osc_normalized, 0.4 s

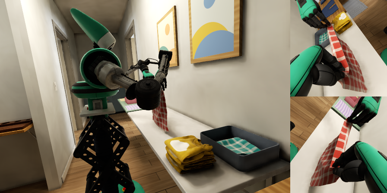R 357 -122 300, 1 -1 -100, 7 100 -1, 0, tips 15 42 124, 22 53 126, 3 49 126, -12 47 122, -27 49 109. L 356 119 300, 1 -1 -100, -7 100 -1, 0, tips 15 -41 125, 21 -53 126, 5 -49 127, -13 -47 122, -28 -49 109. Base. Camera 18 -945 408, 28 95 -16, 95 -29 -9

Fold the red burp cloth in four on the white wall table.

[0.001, -0.001, 0.113, 0.000, 0.000, 0.000, 1.00, 0.000, 0.000, 0.000, 0.000, 0.000, 0.000, 0.000, 0.000, 0.000, 0.000, 0.000, 0.000, 0.000, 0.000, 0.000, 0.002, 0.001, 0.113, 0.000, 0.000, 0.000, 1.00, 0.000, 0.000, 0.000, 0.000, 0.000, 0.000, 0.000, 0.000, 0.000, 0.000, 0.000, 0.000, 0.000, 0.000, 0.000, 0.000, 0.000, 0.000]
